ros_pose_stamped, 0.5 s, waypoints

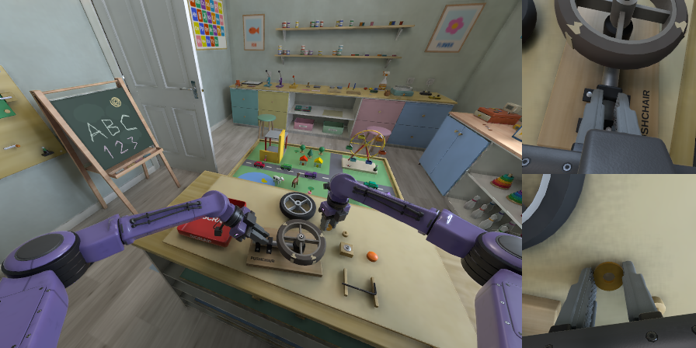R 555 -295 23, 0 0 -100, 23 -97 0, 31. L 483 -33 67, -14 -72 -68, -98 20 -1, 15. Base. Camera 135 -4 602, 80 -4 -60, -5 -100 0
right_pose: {position: {x: 0.5555, y: -0.2950, z: 0.0228}, orientation: {x: -0.993, y: -0.115, z: 0.001, w: 0.001}}
right_gripper: {position: 0.0315}
left_pose: {position: {x: 0.4828, y: -0.0331, z: 0.0672}, orientation: {x: 0.578, y: -0.713, z: 0.255, w: 0.306}}
left_gripper: {position: 0.0149}
base: {forward: 0.0000, left: 0.0000, turn_left: 0.000}

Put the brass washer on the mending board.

right_pose: {position: {x: 0.5565, y: -0.2951, z: 0.0182}, orientation: {x: -0.994, y: -0.109, z: 0.000, w: 0.000}}
right_gripper: {position: 0.0505}
left_pose: {position: {x: 0.4820, y: -0.0332, z: 0.0572}, orientation: {x: 0.578, y: -0.716, z: 0.245, w: 0.304}}
left_gripper: {position: 0.0179}
base: {forward: 0.0001, left: 0.0000, turn_left: 0.000}
